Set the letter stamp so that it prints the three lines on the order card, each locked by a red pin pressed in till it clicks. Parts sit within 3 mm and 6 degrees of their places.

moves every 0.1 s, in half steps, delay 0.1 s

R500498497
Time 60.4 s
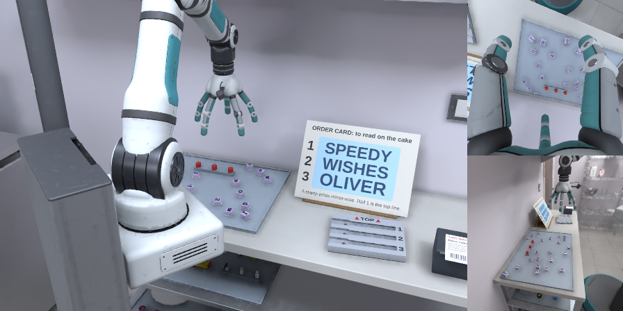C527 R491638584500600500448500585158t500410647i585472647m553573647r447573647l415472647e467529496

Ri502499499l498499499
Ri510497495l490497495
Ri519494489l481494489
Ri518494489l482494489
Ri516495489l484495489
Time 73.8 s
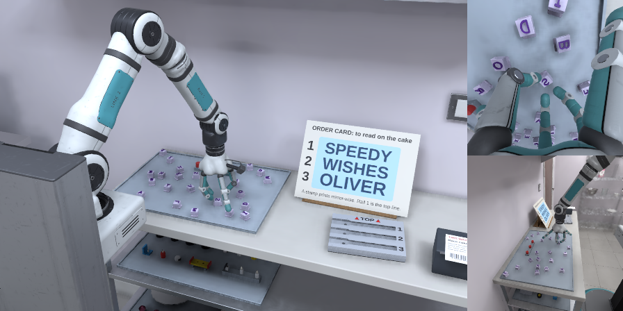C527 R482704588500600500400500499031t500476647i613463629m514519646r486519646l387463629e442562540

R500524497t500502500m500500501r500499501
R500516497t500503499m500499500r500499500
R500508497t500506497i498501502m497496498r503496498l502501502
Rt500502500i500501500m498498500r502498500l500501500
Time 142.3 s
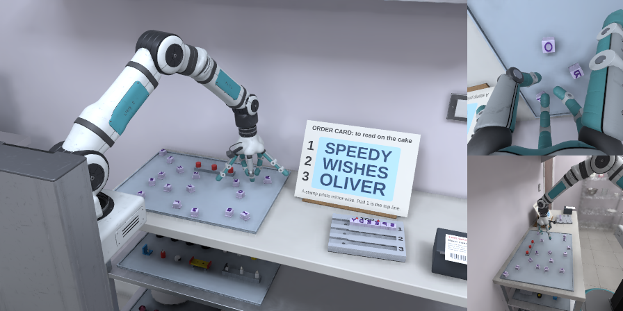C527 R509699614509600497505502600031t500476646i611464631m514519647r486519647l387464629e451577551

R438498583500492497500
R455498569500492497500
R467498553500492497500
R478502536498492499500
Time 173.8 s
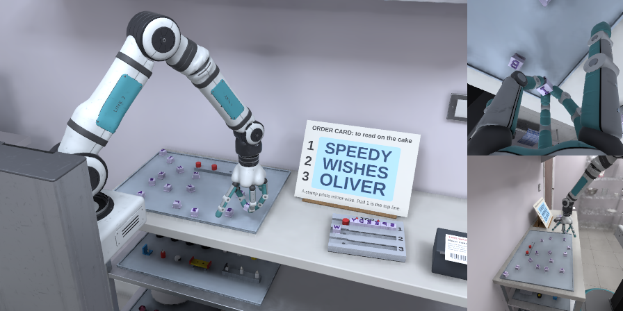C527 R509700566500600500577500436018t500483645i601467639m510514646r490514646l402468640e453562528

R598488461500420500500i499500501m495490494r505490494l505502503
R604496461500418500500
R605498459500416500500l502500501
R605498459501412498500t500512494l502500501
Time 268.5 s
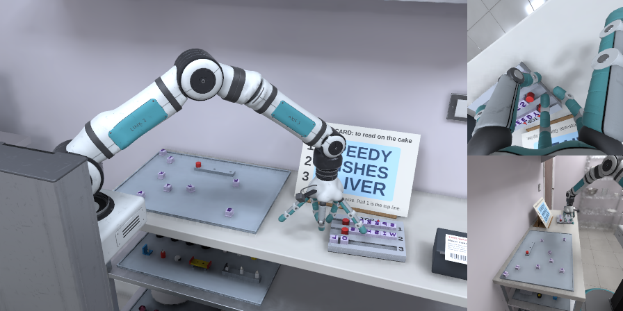C527 R555699546500600500528500596032t500476647i612463630m514519646r486520647l387463629e474578520

R405498593500502500500
R403498591500502500500
R405496593
R405496593502502501500
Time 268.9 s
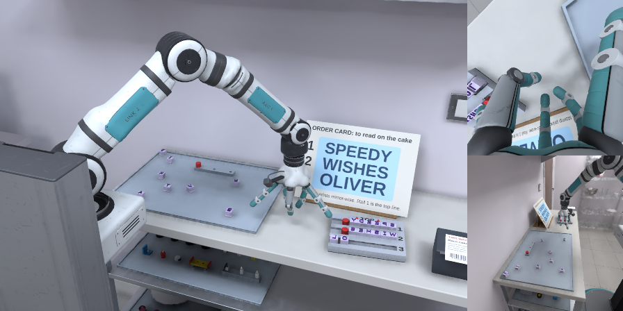C527 R537699563500600499530500596032t500476647i612463630m514519646r486520647l387463629e466573527

R405498593502504501500
R405498593
R405498593
R406498591502502501500
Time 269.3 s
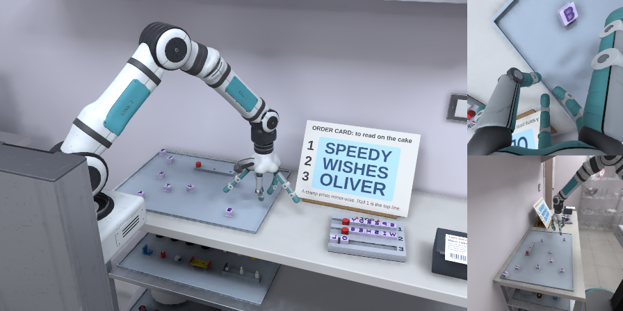C527 R517699584501600500532500595032t500476647i612463630m514519646r486520647l387463629e457569536

R406498591
R405498593502502501500
R406498594
R407498592502502501500
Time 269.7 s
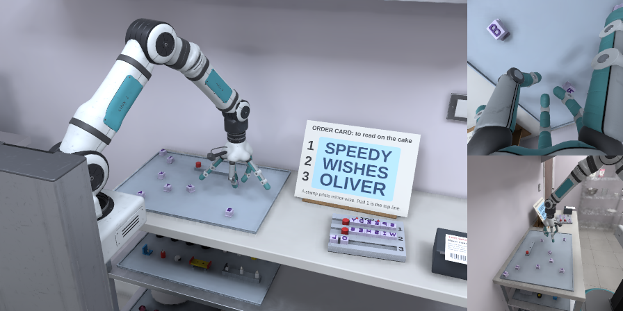C527 R497699604500600500533500594032t500476647i612463630m514519646r486520647l387463629e447569545

R407498592
R406500591500502500500
R406498591500504500500
R407498592
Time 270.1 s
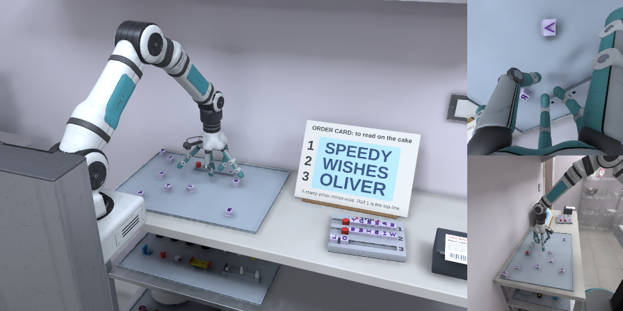C527 R476699625501600499534500594032t500476647i612463630m514519646r486520647l387463629e438572555

R409498591502502501500
R410498589
R414498584502502501500
R419498578
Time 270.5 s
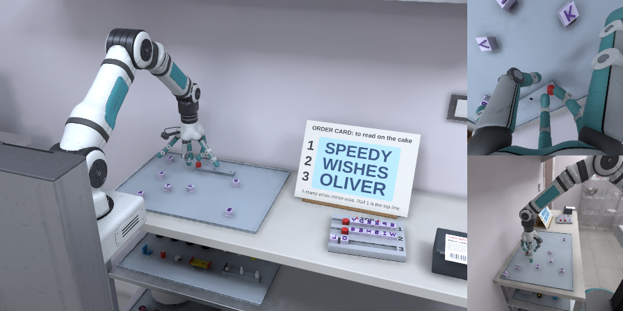C527 R456699645501600499536500593032t500476647i612463630m514519646r486520647l387463629e429579565

R430498567502502501500
R445498556502502501500
R459500541502502501500
R469504529
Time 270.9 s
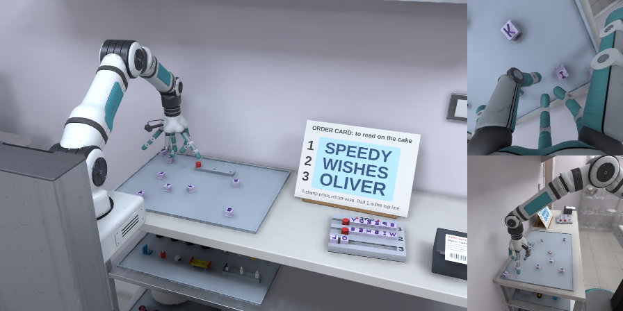C527 R441699660500600499538501593032t500476647i612463630m514519646r486520647l387463629e422588573

R481510518502502501500
R491514508
R497512503
R500506500
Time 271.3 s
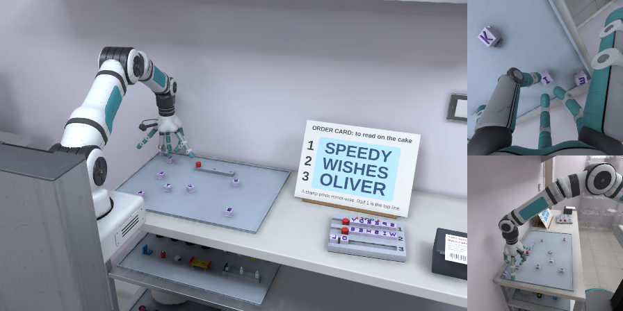C527 R436701665500600499539501592032t500476647i612463630m514519646r486520647l387463629e420593575

R500502497
R501500496
hold
hold
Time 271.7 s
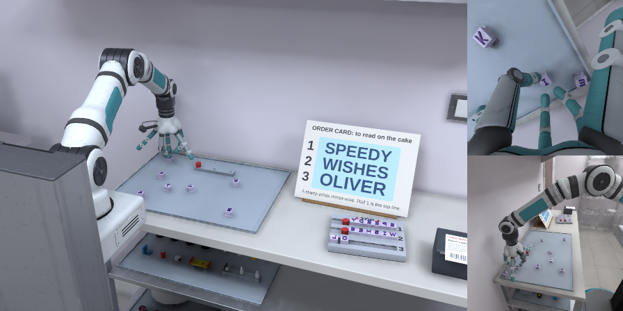C527 R435703666500600500539500592032t500476647i612463630m514519646r486520647l387463629e420593576

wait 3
R504498495
R505498497
hold
hold
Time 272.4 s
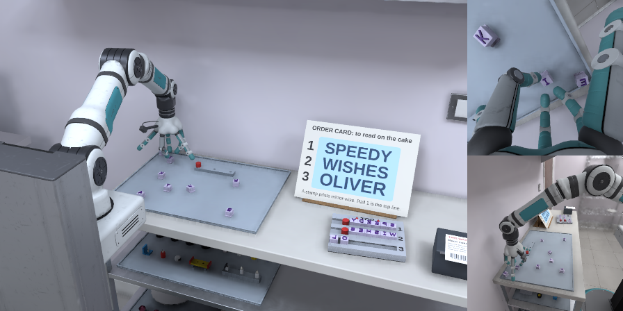C527 R436703665500600500539500592032t500476647i612463630m514519646r486520647l387463629e420593576

hold
R500502497500504500500
R500510500500508500500
R499520502500508500500
R500528500501506498500t500502500m500499501r501498500
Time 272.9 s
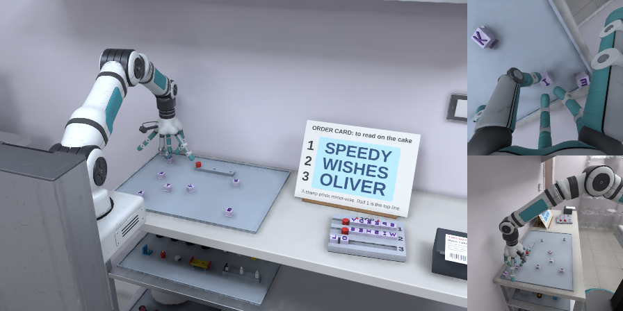C527 R436704666500600500542500591032t500476647i612463630m514519646r486520647l387463629e420594576

R501524498t500503499m499498500r502497499l501500501
R501514498t500507497i498501502m497495498r504494497l504502504
Rt500503500i500500499m498498500r502498500l500501500
Rt500503501i501500499m497497501r502497501l499500499
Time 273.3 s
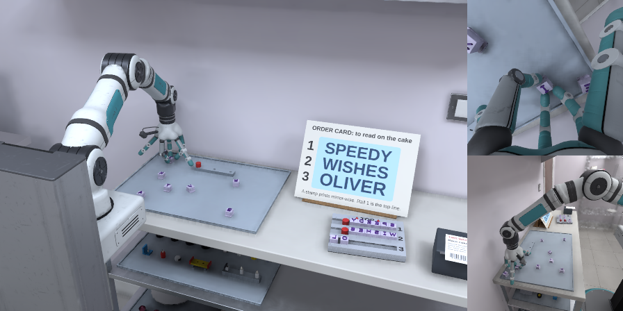C527 R436709666500600500544500590026t500479646i612463630m513517646r488517646l388464630e420597577

Rt500497501m498497501
Rm497496500r503496500
Rt500505497i498500501m498496497r503497497l501500501
Rt500513495i494502505m495493495r505493495l506502505
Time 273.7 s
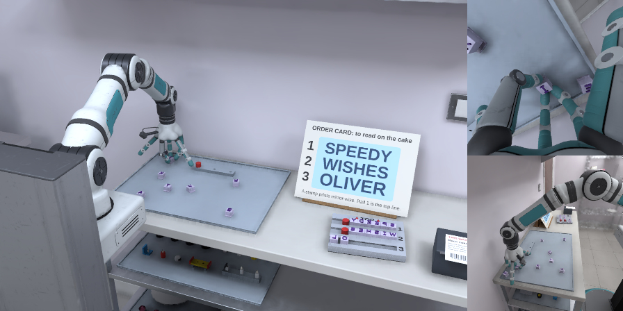C527 R436709666500600500544500590021t500479646i613463629m510514647r490514647l387464629e420597577

Rt500516492i494502505m494491493r506491493
R500496497t500513493i494502505l506502505
R500488497t500512494i494502505m494489493r506490494l506502505
R504474495i494502505l506502505
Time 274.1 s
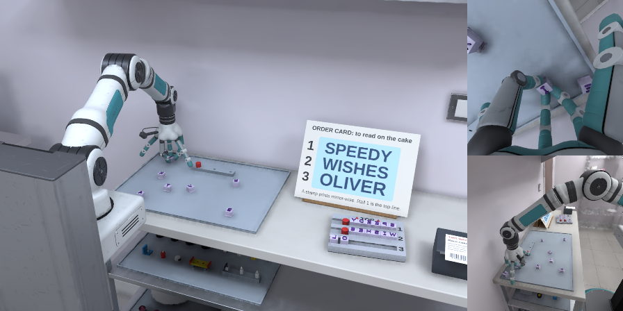C527 R436709666500600500544500590018t500483645i607465634m509514646r491514646l393466634e420597577

R515454481i494502504l506502504
R530442465500498500500i494502504l507502504
R556452440i494502504m493489493l507502504
R577474418499496502500i493502504l507502504
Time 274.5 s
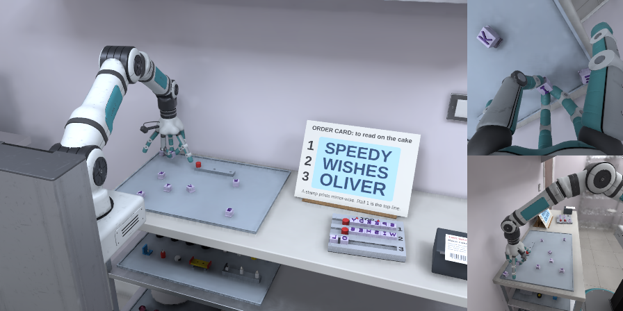C527 R439701663501600500544499590018t500483646i600468639m509514646r491514646l401468640e421590574

R588490404i493502504l507502504
R592496399500496500500
R593498398500496500500i496502502l504501502
R594498396
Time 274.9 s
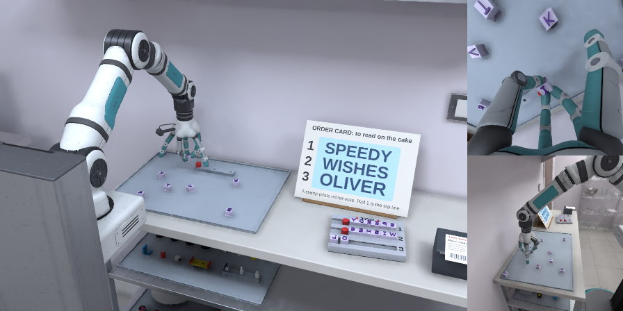C527 R459698641500600501541499591018t500483646i592470644m509514646r491514646l409470644e432575561

R596498397498496499500
R595498399498496499500
R595498399498496499500
R593498398
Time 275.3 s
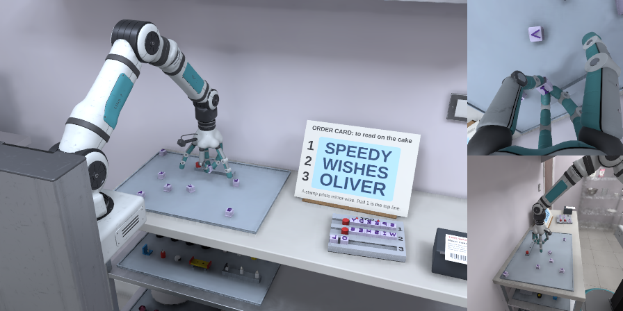C527 R477698622500600501538500592018t500483646i590471645m509514646r491514646l410471645e438570553

R593498398500496500500
R593498398500496500500
R594498396498496499500
R595498399498496499500
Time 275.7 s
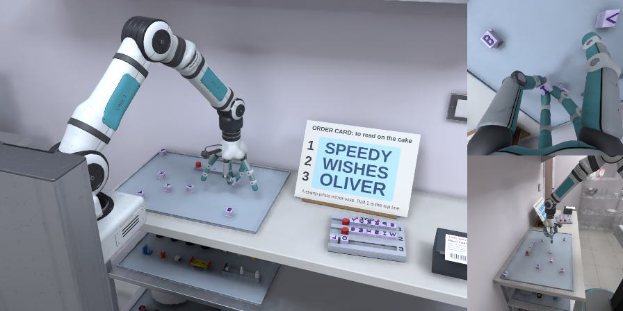C527 R497698600500600501536499593018t500483646i590471645m509514646r491514646l410471645e447567543

R595498399
R593498398498498499500
R592498399498496499500
R592498399498496499500
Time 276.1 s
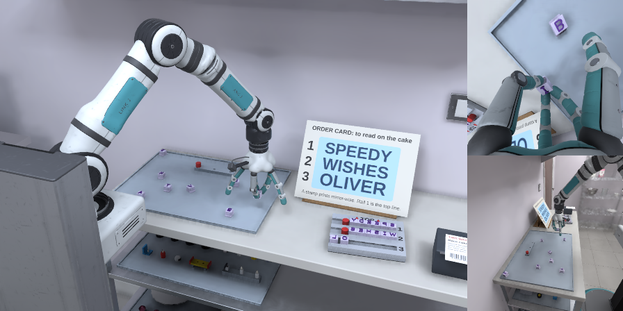C527 R518698579500600500534500594018t500483646i590471645m509514646r491514646l411471645e457567533

R592498399498496499500i499500500m492490493r507491494
R590498401500496500500
R587498406500496500500
R582498412
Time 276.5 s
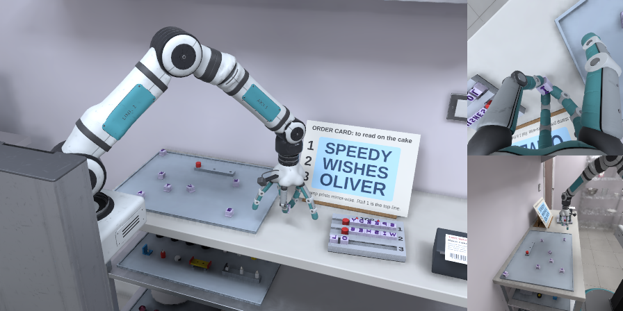C527 R538698557499600500530500595018t500483646i589471645m509514646r491514646l411471645e466571524

R569500422498498499500
R557500433498496499500
R543504450500496497500
R530510465500496497500
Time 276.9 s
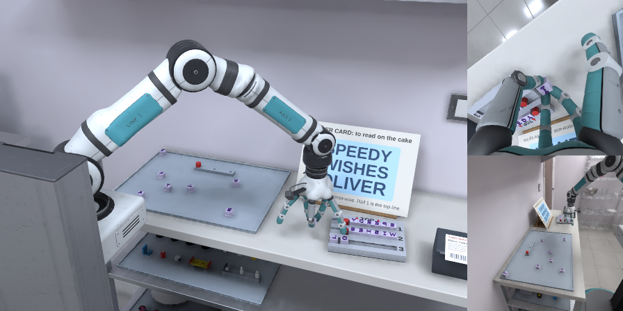C527 R554698540499600500528500596018t500483646i589471645m509514646r491514646l411471645e474577516

R518518478
R509524486
R502520494
R498510499
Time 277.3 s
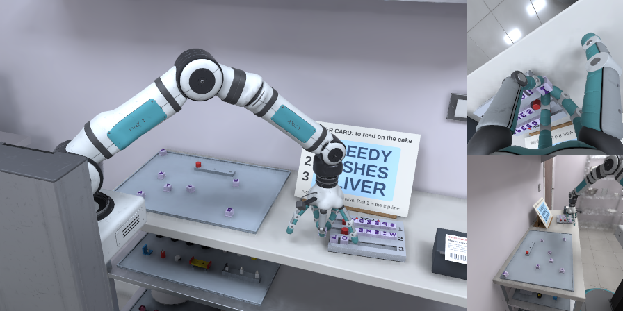C527 R559702535500600500526500597018t500483646i589471645m509514646r491514646l411471645e478581514

R497502500
R497500500
hold
R498498499
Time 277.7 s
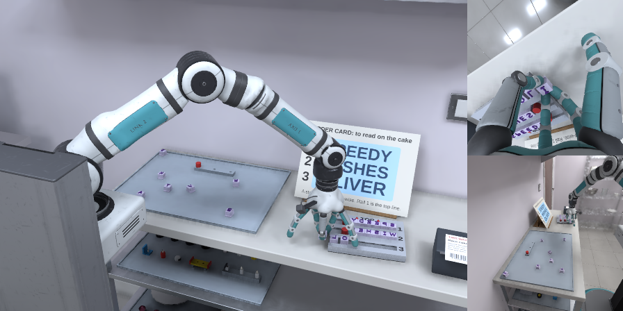C527 R559704535500600500526500596018t500483646i589471645m509514646r491514646l411471645e479582514

hold
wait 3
R494496501
hold
R494496501500498500500
